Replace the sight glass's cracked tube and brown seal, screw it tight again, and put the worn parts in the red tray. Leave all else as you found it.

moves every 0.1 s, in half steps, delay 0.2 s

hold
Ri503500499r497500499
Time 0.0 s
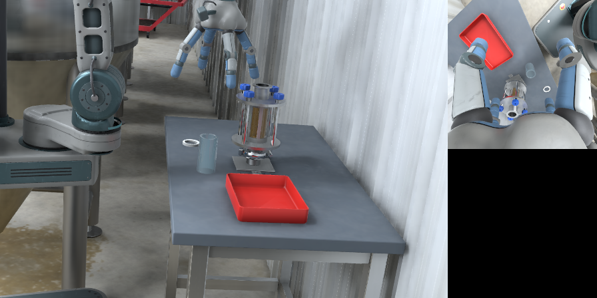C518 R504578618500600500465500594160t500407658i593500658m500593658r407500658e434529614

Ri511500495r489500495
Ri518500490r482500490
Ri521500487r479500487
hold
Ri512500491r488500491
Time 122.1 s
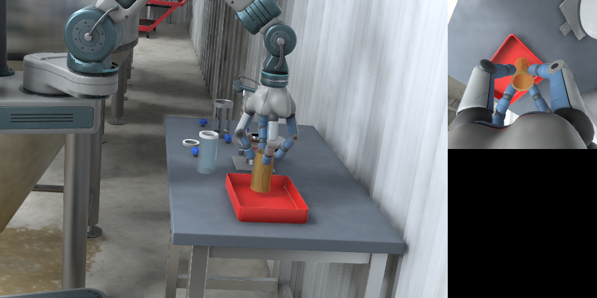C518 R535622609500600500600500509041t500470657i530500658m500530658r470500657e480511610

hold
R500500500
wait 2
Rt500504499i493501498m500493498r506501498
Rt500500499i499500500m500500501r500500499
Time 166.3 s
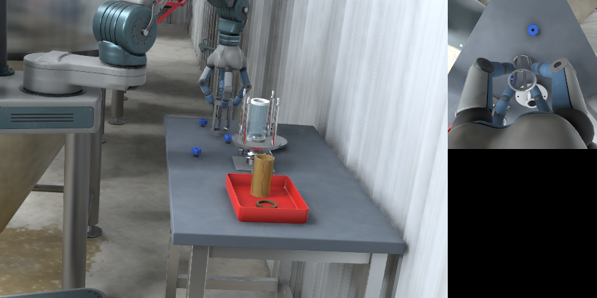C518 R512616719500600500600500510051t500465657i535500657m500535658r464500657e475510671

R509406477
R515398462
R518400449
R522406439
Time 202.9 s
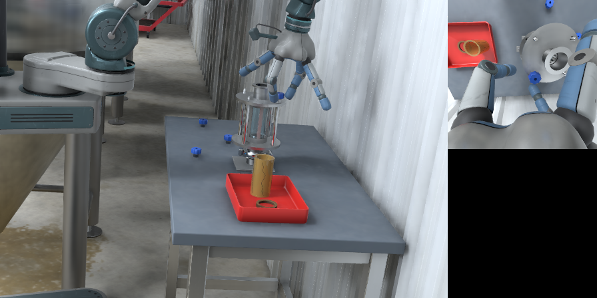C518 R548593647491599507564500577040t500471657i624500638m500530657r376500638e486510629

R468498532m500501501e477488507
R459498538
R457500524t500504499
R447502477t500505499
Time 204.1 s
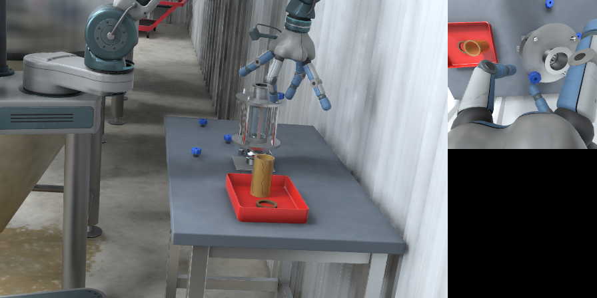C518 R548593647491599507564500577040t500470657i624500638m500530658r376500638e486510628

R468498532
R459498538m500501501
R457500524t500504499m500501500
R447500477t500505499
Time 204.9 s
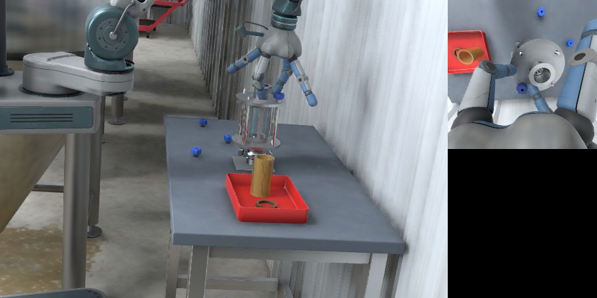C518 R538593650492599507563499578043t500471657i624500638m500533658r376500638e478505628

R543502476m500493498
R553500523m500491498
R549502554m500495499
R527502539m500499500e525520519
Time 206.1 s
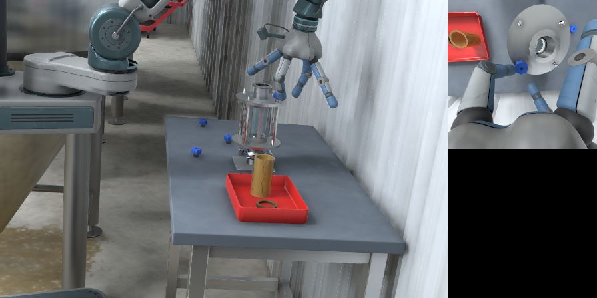C518 R548594653492599507564500577042t500468658i624500638m500529657r376500638e486510631

R454500500t500505499
R449500452t500505499
R478498440t500501500
R519500459
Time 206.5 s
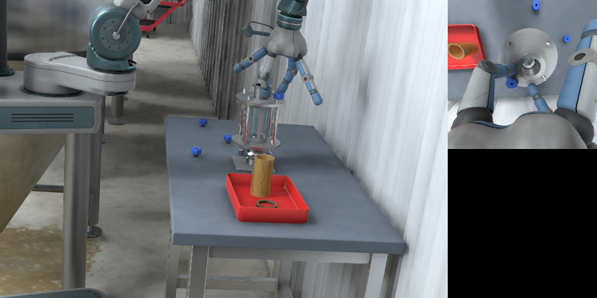C518 R539594653492599507563500577039t500471657i624500638m500529657r376500638e479506629

R542502466t500499500
R541502462m500494499
R546500498m500492498
R553500548m500491498
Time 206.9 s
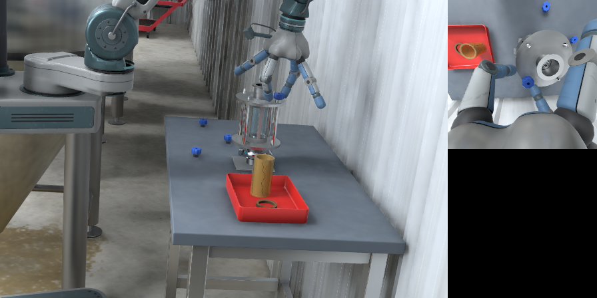C518 R544594645492599507563500578045t500471657i624500638m500535659r376500638e482508626

R524502561m500497499
R481502543m500501500
R460498532
R456500536
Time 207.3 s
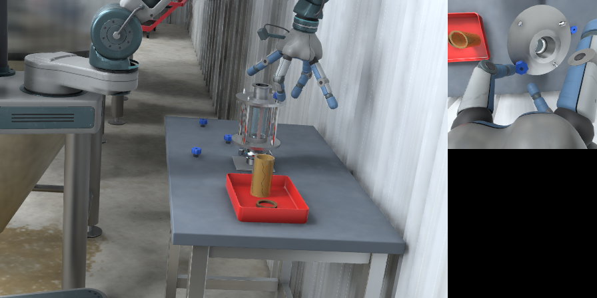C518 R549594653491599507564500577041t500468658i624500638m500528657r376500638e487510631

R452500502t500504499
R448500454t500504499
R478498440t500501500
R519500459
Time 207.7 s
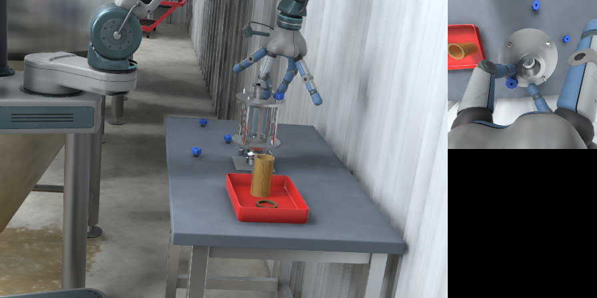C518 R539594653492599507563500577040t500471657i624500638m500530657r376500638e479505630

R542502466
R543502462m500495499
R548500498m500492498
R552500546m500491498
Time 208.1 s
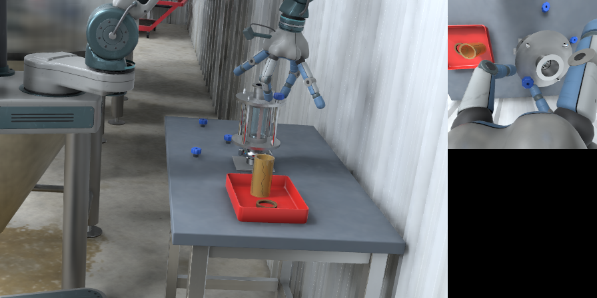C518 R544594645492599507563500578045t500471657i624500638m500535659r376500638e482507627

R522502560m500498499
R481502543e488496514
R460496532e472486504
R459500542500496500500
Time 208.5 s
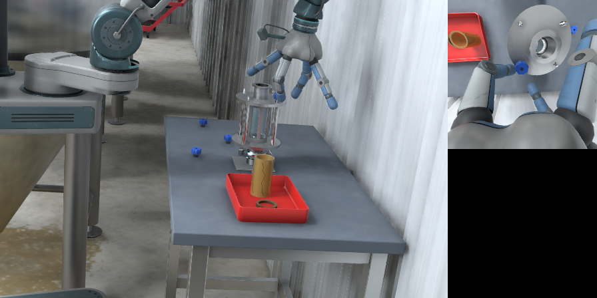C518 R549594652491599507564500577041t500468658i624500638m500528657r376500638e487510631

R471500524500484500500
R482500488500470500500t500505498
R494498467502462500500t500501499
R504500469500460500500
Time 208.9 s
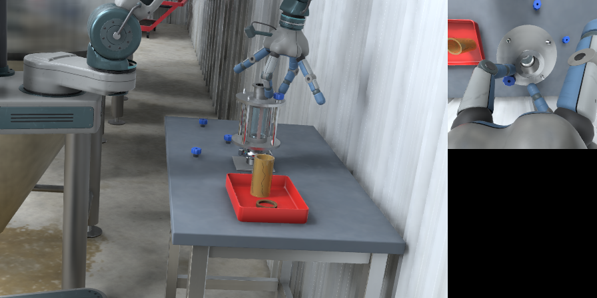C518 R542594656491599506555500584039t500471657i624500638m500529657r376500638e482508632

R510502481500460500500t500499501
R511500489500464500500
R505500495500478500500
R502500500
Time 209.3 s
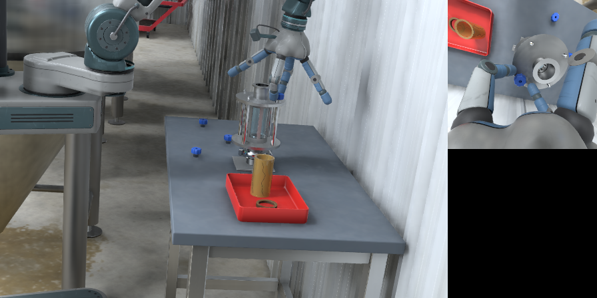C518 R543594651490599504529500596039t500470658i624500638m500529657r376500638e484509630

hold
hold
Rt500506500m500496501
hold
Rt500506499m500496500
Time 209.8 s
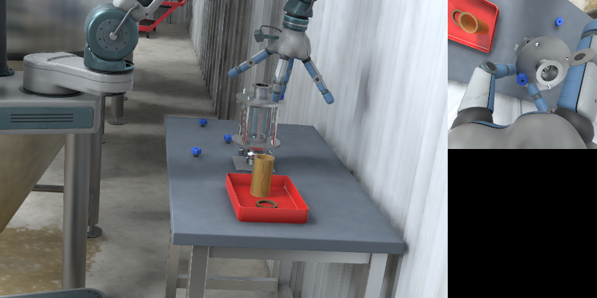C518 R544594651490599503526500597037t500472658i624500638m500528657r376500638e484510630

Rt500506500m500494500
Rt500505500m500494500
Rt500505500m500495500
Rt500501499m500499499
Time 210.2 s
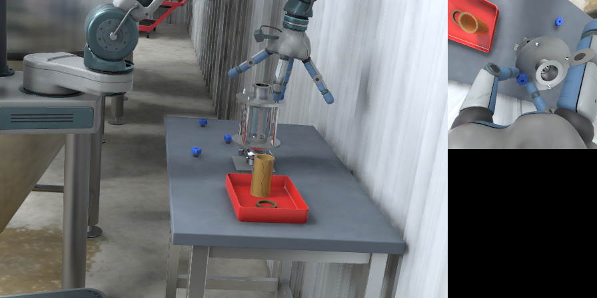C518 R544594651490599503526500597023t500480658i624500638m500522658r376500638e484510630

Rt500511494i498500501m500483491r503500502
Rt500521488i495500504m500468480r506500505
Rt500528482i493500506m500459470r507500506
R500498500500508500500i493500505r507500505
R500498500500524500500t500526483i493500505r507500505
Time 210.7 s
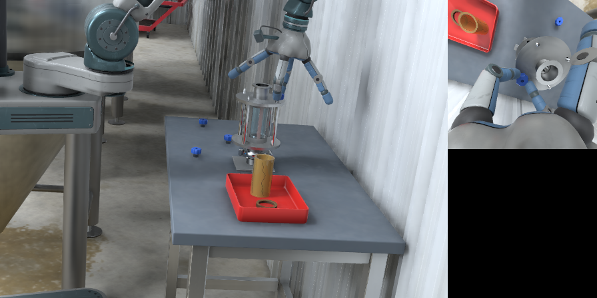C518 R544594651490599503526500597018t500482657i621500641m500520657r380500641e484510630

R500498500500536500500i493500505r507500505
R500498500500540500500i493500505r507500505
R500498498500540500500i493500505r507500505
R500498498500540500500i493500504r507500504
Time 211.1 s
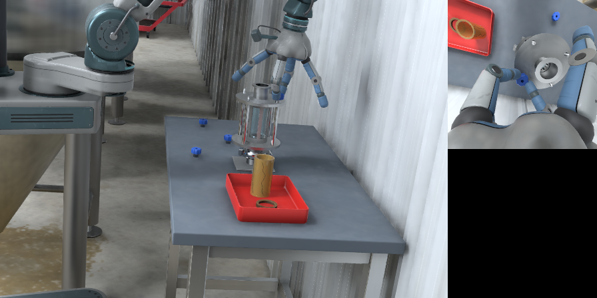C518 R544594651490599505543500590018t500483656i612500647m500520657r388500648e483509630

R500498498500542500500i493500504r507500504
R500498498500542500500i492500504r507500504
R500498498500540500500r507500503
R500498498500540500500i494500503m500460470r505500502
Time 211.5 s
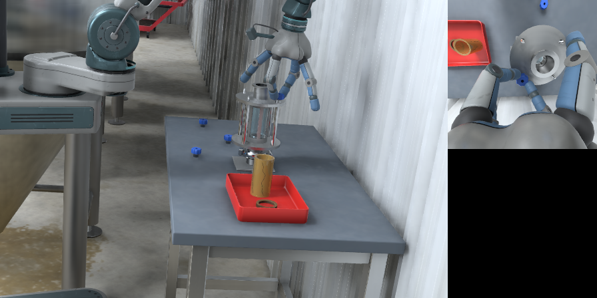C518 R544594651492599508567500574018t500483656i604500652m500520657r397500653e482507629

R500498498500536500500
R500498498500526502500
R502498498498518502500
R502498498498514500500
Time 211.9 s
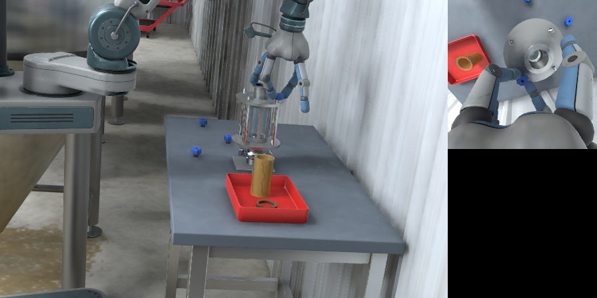C518 R544594651494599509583499555018t500483656i598500655m500520657r403500656e481506629

R500498498500514500500
R500498498500516500500
R500500500500496500500
hold
